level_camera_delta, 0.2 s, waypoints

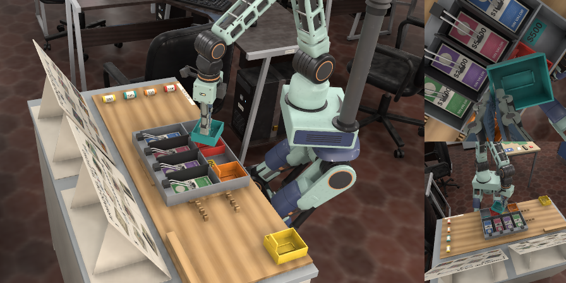R 46 942 1321, 1 100 4, 31 -4 95, 4. Base. Camera 1103, 4 60 80, 100 -7 0

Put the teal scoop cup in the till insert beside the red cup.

R459500582502560499496 B499500500
